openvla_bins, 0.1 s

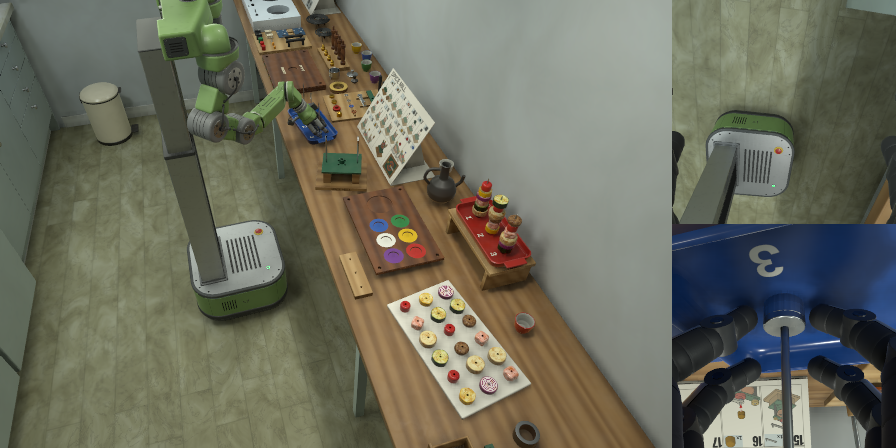R -61 -410 2179, 55 48 69, -24 -70 68, 30, tips 19 -23 147, 18 23 147, -18 23 147, -18 -23 146. L -631 -905 2495, 0 70 71, 92 -27 27, 126, tips 18 74 147, 18 -74 147, -18 -74 147, -18 74 147. Base. Camera 2141, 0 -70 -71

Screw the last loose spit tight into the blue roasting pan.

128 128 128 127 125 127 34 128 132 128 128 124 128 128 126 128 128 132 128 128 128 128 128 128 128 255 128 128 128 128 128 128 128 128 128 128 128 128 128 128 128
